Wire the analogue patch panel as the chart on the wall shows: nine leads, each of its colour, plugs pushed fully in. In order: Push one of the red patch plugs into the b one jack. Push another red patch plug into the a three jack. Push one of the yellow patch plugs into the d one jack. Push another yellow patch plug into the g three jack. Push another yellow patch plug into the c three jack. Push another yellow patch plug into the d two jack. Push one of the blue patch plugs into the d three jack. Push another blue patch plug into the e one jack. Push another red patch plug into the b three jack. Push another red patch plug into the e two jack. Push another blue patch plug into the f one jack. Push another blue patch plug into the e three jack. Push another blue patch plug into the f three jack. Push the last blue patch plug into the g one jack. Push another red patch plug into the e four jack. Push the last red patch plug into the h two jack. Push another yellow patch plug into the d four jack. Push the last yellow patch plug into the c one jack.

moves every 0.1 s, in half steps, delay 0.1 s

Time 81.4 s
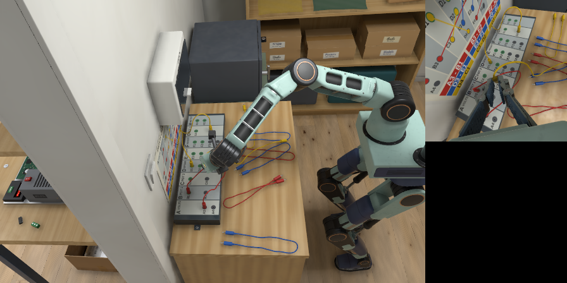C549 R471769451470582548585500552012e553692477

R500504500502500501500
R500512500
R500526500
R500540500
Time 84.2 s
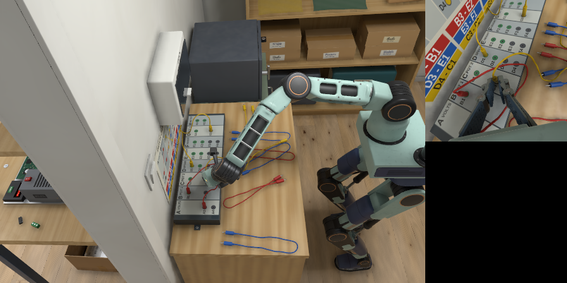C549 R468793455468581550585501553013e548704477

hold
hold
R501512498
R500516500497498498500
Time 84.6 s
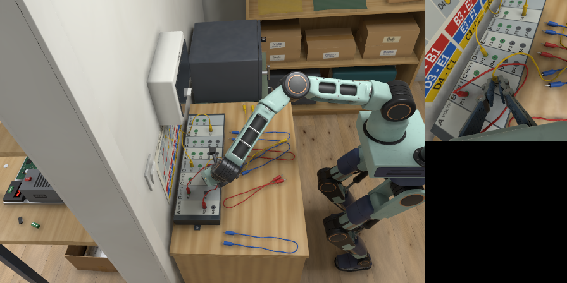C549 R468793455469581550585500553013e548704477

R501522498
R501530498
R502530497498500496500
hold
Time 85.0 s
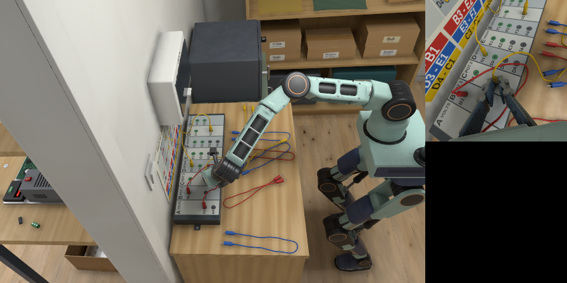C549 R468794455468581550585501553013e548705477

R504522493
hold
R505522492
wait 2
R506520494
R505512496
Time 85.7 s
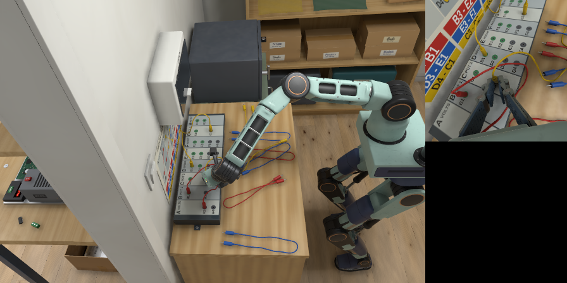C549 R468794455468581550585501553013e548705477

R502504497
R502502497498500496500
hold
R502502497
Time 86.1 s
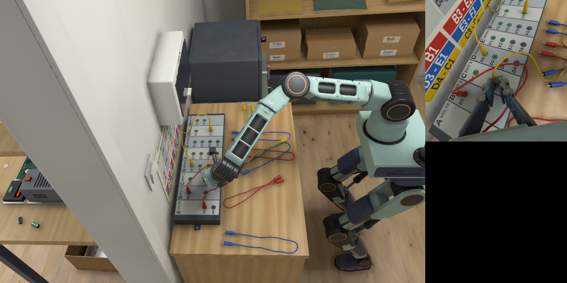C549 R468794455469582549585500553013e548705478

hold
R502502497500500500515
hold
hold
hold
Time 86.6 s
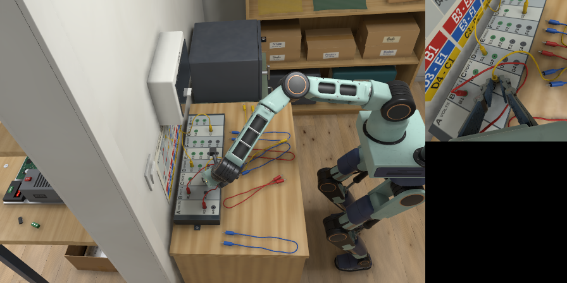C549 R469794454469582549585500553028e548705478

R500496500
R504476493
R513452487501500498500
R528432487503496492500
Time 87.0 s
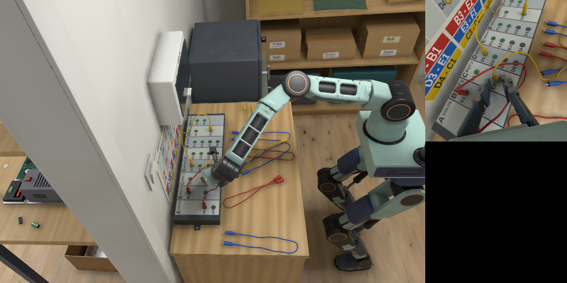C549 R471787453470582549584499553028e549701477

R541428496504492483500
R558456521507484467500
R570490546511478450500
R578510560508474443500
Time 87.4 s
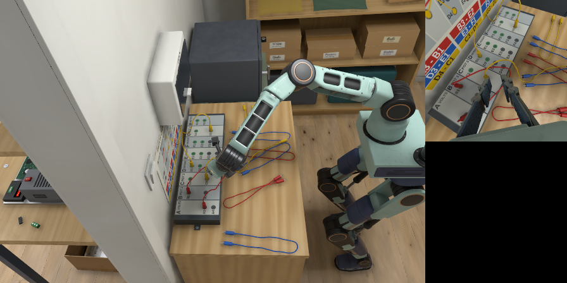C549 R482780457483585550575479562028e552694482

R582516565507474442500e503508550
R586518570504472443500
R587522569499472442500
R588518570495474442500
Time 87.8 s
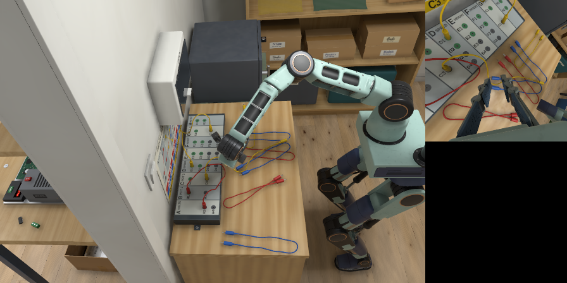C549 R502784473510586551542450576028e553694494

R587520571492476442500
R587522571491474441500
R587520569488474442500e512508544
R585520567484476444500e513506542
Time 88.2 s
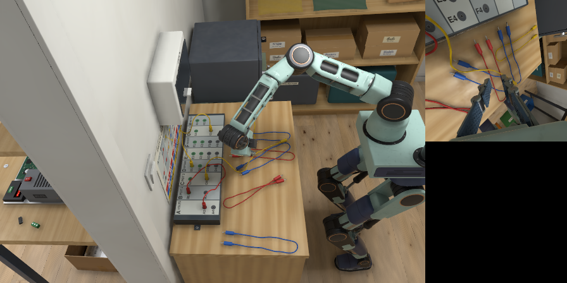C549 R519787486533581549508446584028e556696505

R582520568480478444500e512506537
R581522567475478443500e511514538
R575520561474478445500e510528543
R568520557472480448500
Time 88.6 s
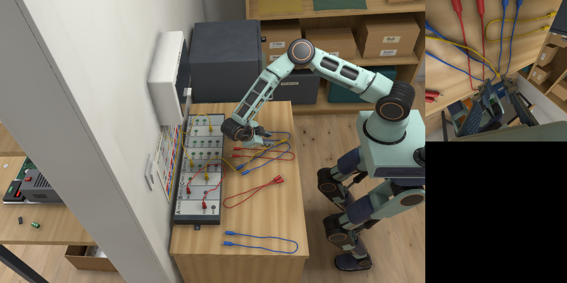C549 R538792501558570542471469591028e559699514

R556520546471484453500
R539520532474488459500
R525522521479490467500
R512528510487494480500
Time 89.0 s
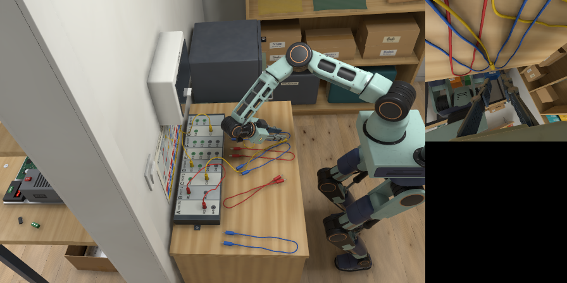C549 R545796507572559536459495591028e559709520

R505532503494498491500
R500522500498498496500
hold
R500500500
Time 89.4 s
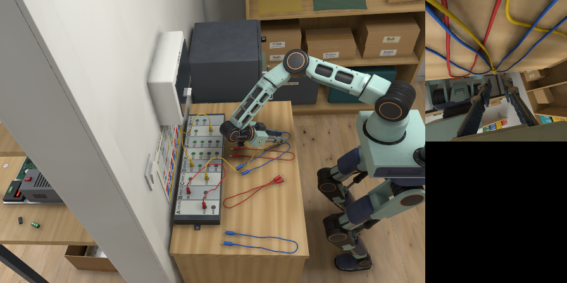C549 R546800507574557535458499591028e558714520

hold
R502502501
R502514504500506500500
R506526506500510500500
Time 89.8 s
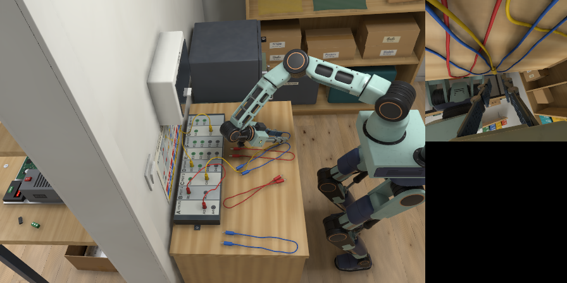C549 R546801508575557534459499591028e558714520

R504526505500508500500
R502520501
R500514500
R500508500
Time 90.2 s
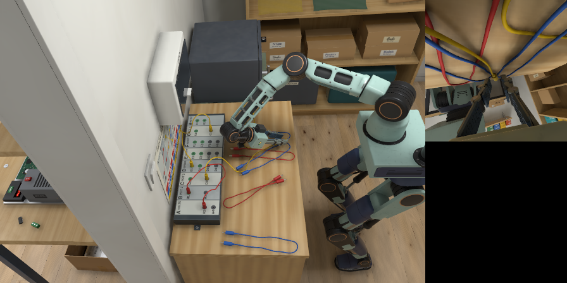C549 R547806508576557531462499593028e558718521

hold
R498500499500500500472
hold
hold
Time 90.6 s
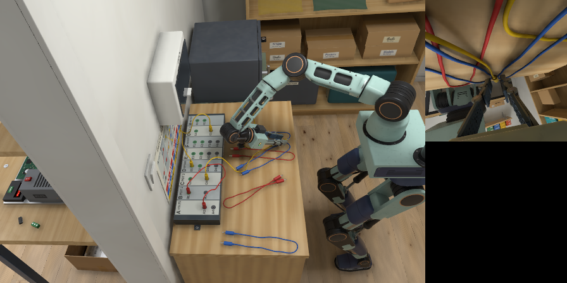C549 R546806508576557531462499593014e558718520

hold
hold
hold
hold
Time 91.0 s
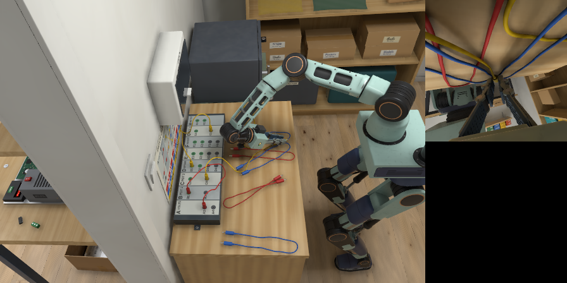C549 R546806508576557531462499593013e558718520

hold
R500474500
R496446499499500502500
R482422495497500512500
R465410491493500522500
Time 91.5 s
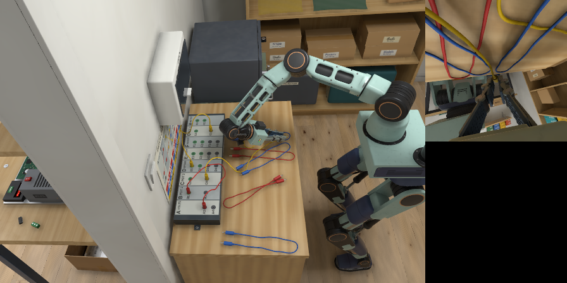C549 R544793508572562531462498592013e560710522

R448404485490502529500
R438404481489502531500
R430408478489500531500
R425410475489500531500
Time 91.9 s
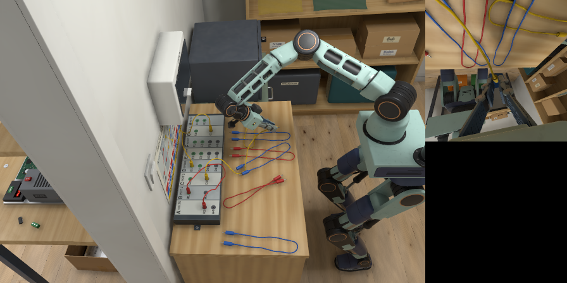C549 R532775504557578526463497593013e566693522

R421416475488502533500
R415420473489502536500
R412428471488502537500e508476491
R408434466486500539500e506486494
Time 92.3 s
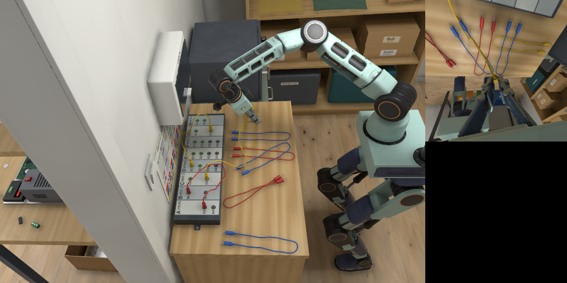C549 R513758498536592517465496594013e569685519

R403448465485500541500e505490496
R398462462485502545500
R396486458483502548500
R394510457481502552500
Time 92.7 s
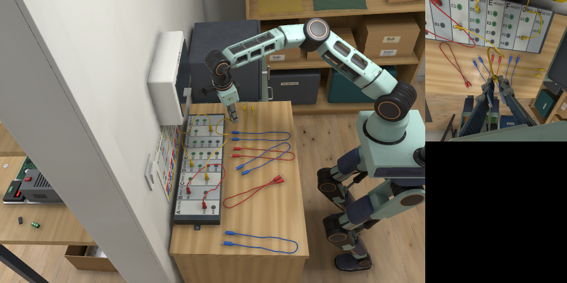C549 R489749489500600505468495594013e569683519

R400538459479502553500
R408558459481502552500
R420576462480502549500
R432590465479502546500
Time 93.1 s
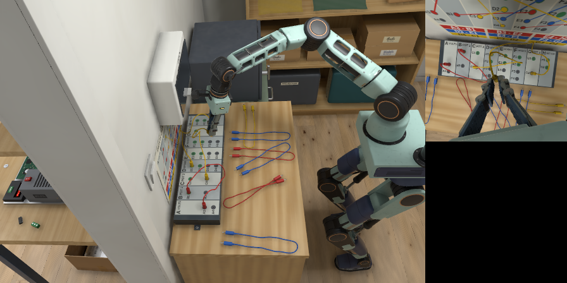C549 R470763480465593492471497596013e571688526

R451594473482502543500
R469592478484500535500
R487586484489500521500e501542524
R497578491493500510500e493542514
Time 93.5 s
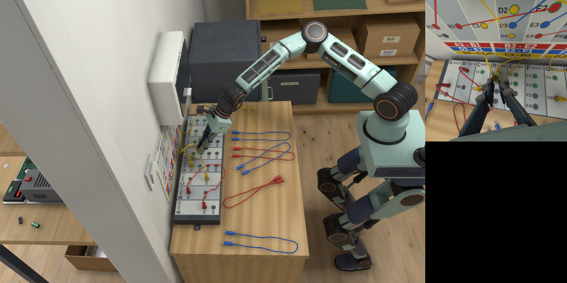C549 R463779477446583484472500596013e572697533

R501560496
R502544497
R503524499
hold
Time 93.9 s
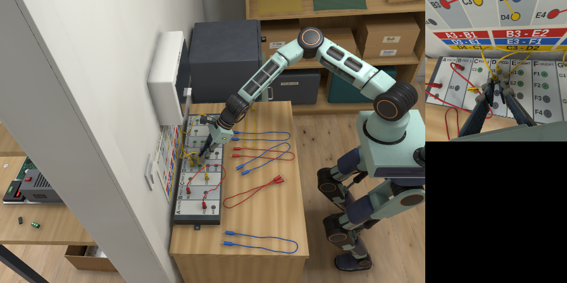C549 R464788476445582484472500596013e571702533

hold
hold
R499508502
R501514503
R502514501
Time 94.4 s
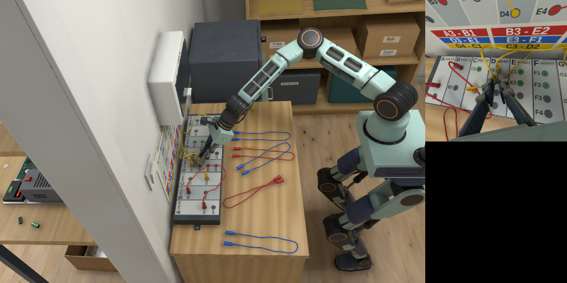C549 R463790476445582483472500596013e571702533

R502512501
R500514500
R500516500
R502524501
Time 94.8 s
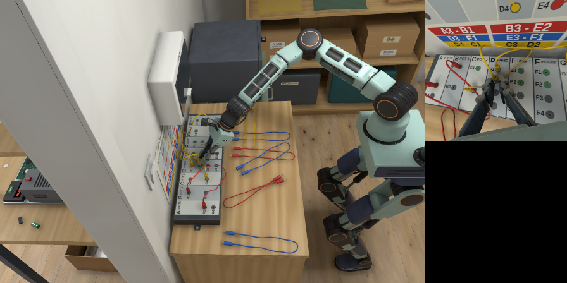C549 R464791476444581483472500596013e570703533

R503534502
R505542503
R507546504
R507546504502500489500
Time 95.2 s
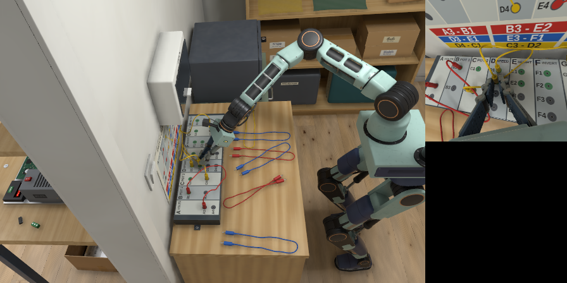C549 R463792476443580483471500596013e570704534

hold
R505528503
R503518502503502492500
R503516502
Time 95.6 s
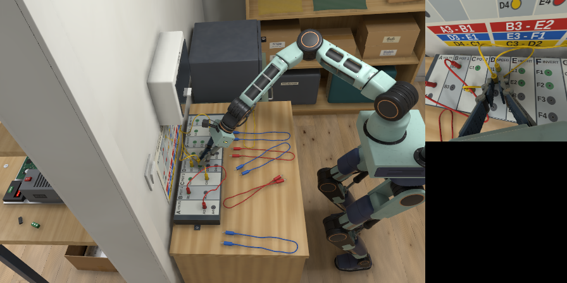C549 R463793476444581483471500596013e570704533

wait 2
R503518502
R503522502
R504528501502500494500e496520502
R506536502e494522501
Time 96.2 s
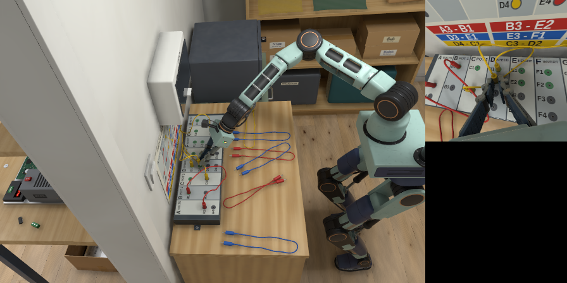C549 R463793476443581483471500596013e570705533

hold
R508536503
R509536504
hold
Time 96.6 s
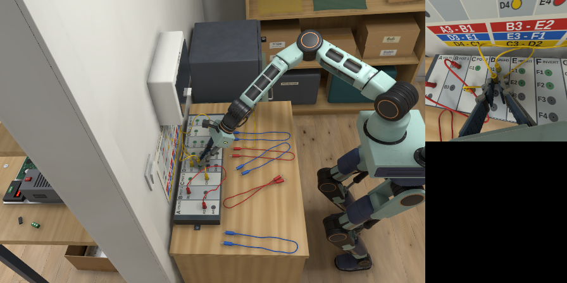C549 R463793476443580483471500596013e570705534

R509536504
R509534504
R507534504
R503532502
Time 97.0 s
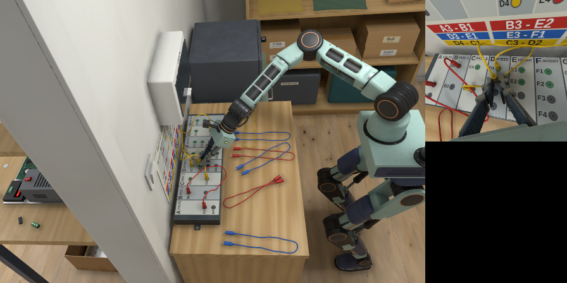C549 R464793476443580483471500596013e571705534

R500522500
R498514499502500494500
R498512499
hold
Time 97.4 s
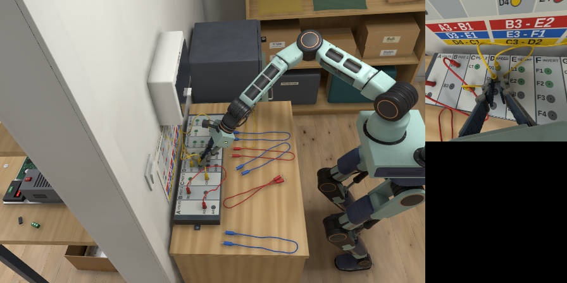C549 R464793476444581483471500596013e570705534

hold
R500508500501500498510
R500502500501500498508
R494496498501500496500
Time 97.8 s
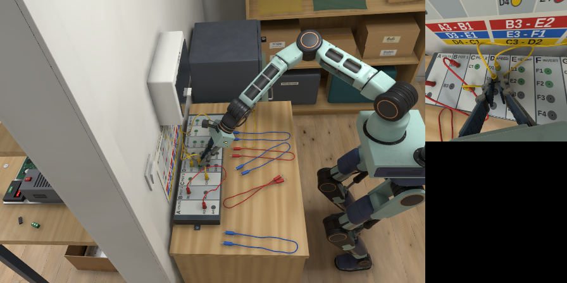C549 R464794476445582483471500596021e570704533

R489488498502500489500
R488492497504500486500
R491494496503500488500
R495496497
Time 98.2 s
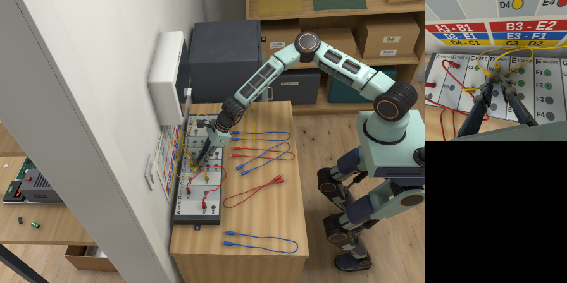C549 R462792476452586485471501596021e567705530

R499498497501500498500
hold
R500500500500500500479
hold
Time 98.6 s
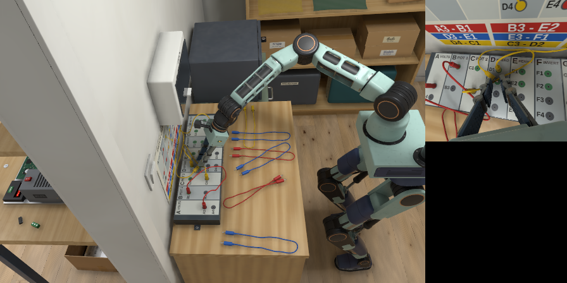C549 R462792476453587485471500596020e566705529

hold
hold
hold
hold
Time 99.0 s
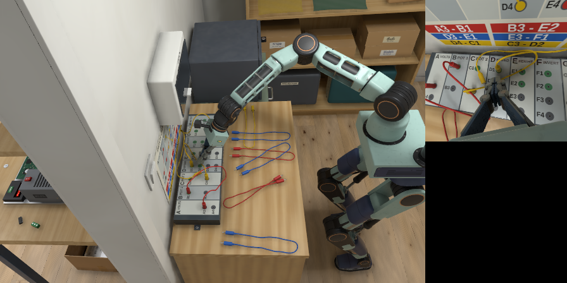C549 R462792476453587485471501596000e566705529

R500502500
R502510501
R502518501
R502520501
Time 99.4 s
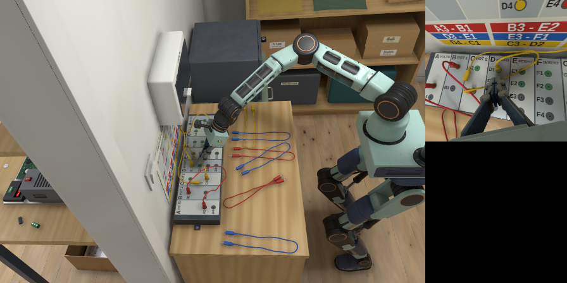C549 R462794476453587485471501596000e566706529

R500516500501500498500
R502510501
hold
R504500501
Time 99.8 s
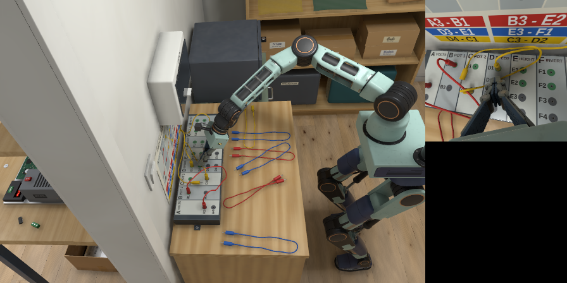C549 R462796476453587486471500596000e566706529

R504500501
hold
hold
R499500502
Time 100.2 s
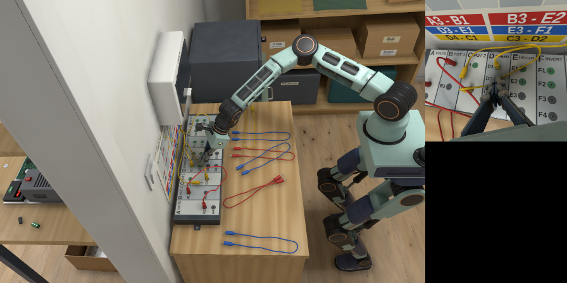C549 R463796476453587486471500596000e566706529

hold
R496492499
R497484498
hold
R498496499
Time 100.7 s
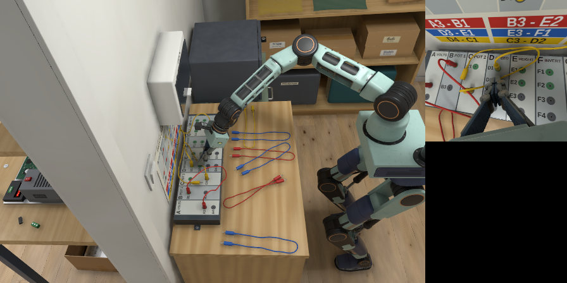C549 R462794476453587486471500596000e566705529

R498500499499500502500
hold
hold
R509480504
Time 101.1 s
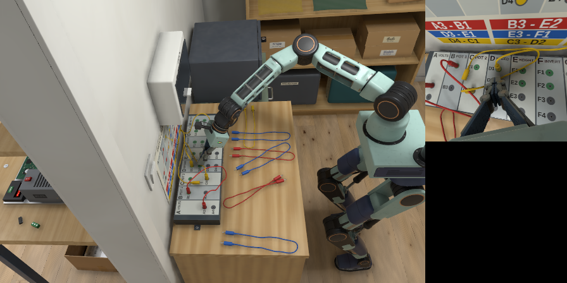C549 R462793476453587485471501596000e566705529

R520456506500500500528
R531436508
R535428509
R539432506
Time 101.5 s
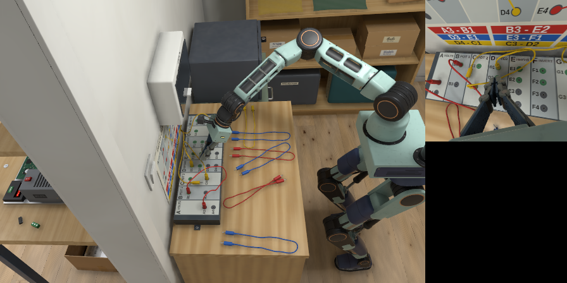C549 R468781477452587485471500596018e572696532

R538440504
R531452504
R524462504
R512480500
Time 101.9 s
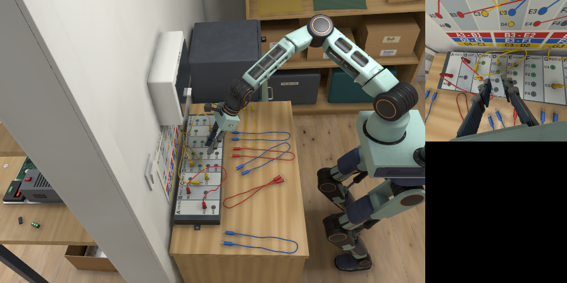C549 R475770478452587485471500596028e579688535

hold
hold
hold
R494486494500504500500
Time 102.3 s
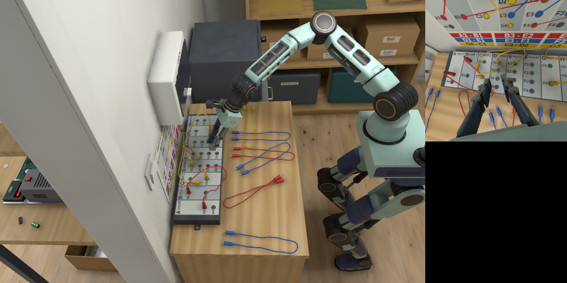C549 R475770478453587485471501596028e580688535

R485476486502512501500e487488480
R464496467503526502500
R445528449502540504500
R430546435503548507500
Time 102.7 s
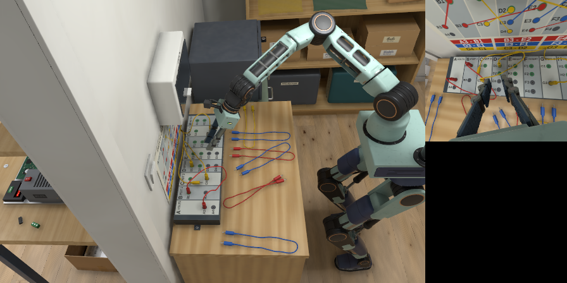C549 R470768473451587493485499599028e572686525

R427548433503550509500
R429546437504550512500
R436546441502548516500
R450544453502542516500e451554403
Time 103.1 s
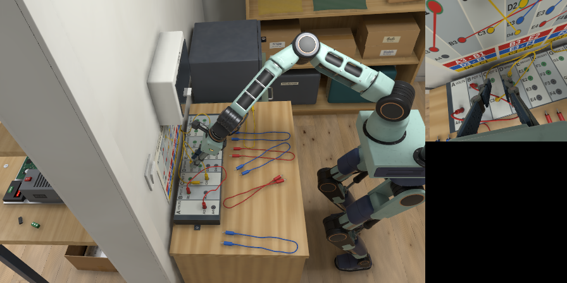C549 R454778460446583514521497598028e555693499

R463542466502536516500
R479542481501524510500
R493538493500512507500
R498524503
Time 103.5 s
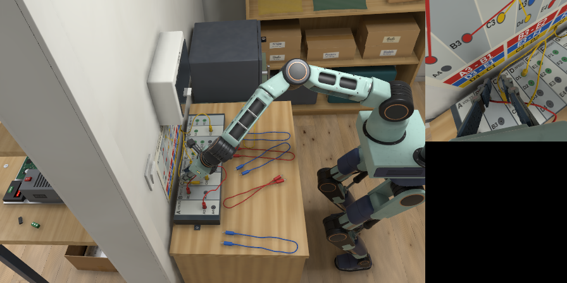C549 R448787453444579527542499591028e550702487

R500510500
hold
hold
R493516503
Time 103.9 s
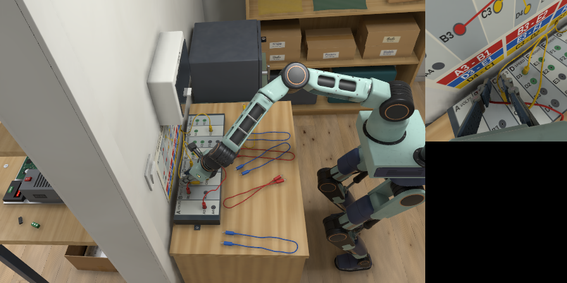C549 R447789453443578527543500590028e549703487

R488530504
R488532504
R490524505
R493516503
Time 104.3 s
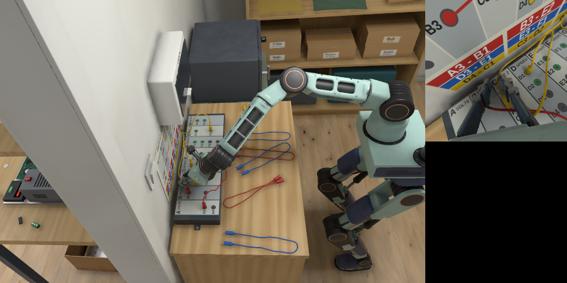C549 R445795454443578527543500590028e548707486

R496512502
hold
hold
R500502500500500500472
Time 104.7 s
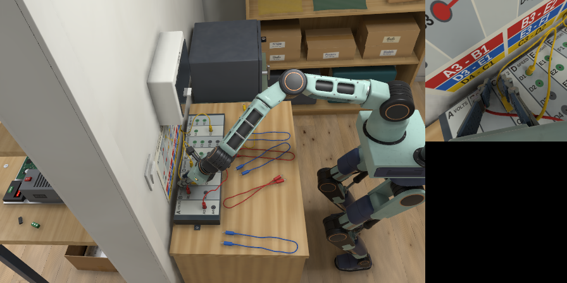C549 R445796455443578527543500590028e548708486

hold
hold
hold
hold
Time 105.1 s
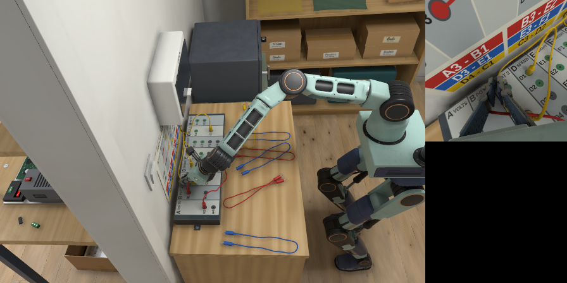C549 R445796455443578527543500590003e548708486

hold
hold
hold
R500476500
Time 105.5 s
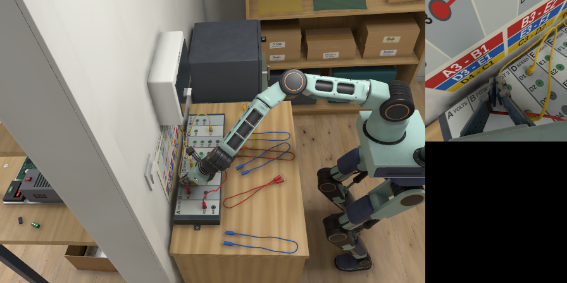C549 R445796455443578527543500590002e548708486

R500450500
R502426501
R503414502
R509404501e516452513
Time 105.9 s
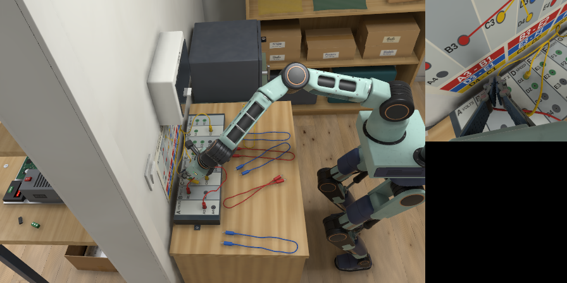C549 R445779455443578527543500590002e550700487

R518404498
R535412494
R553422489
R571438482
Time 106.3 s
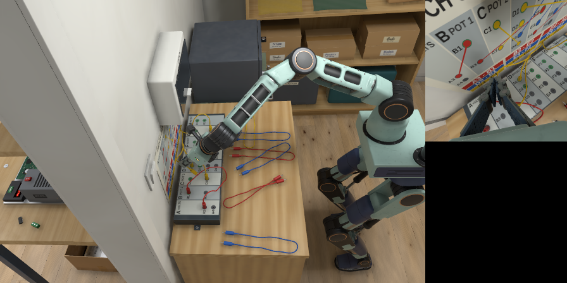C549 R454761453443578526543501590002e556687491

R582456480501502498500
R589480474501506498500e528456504
R595500469501510498500e522468495
R593514468501512498500
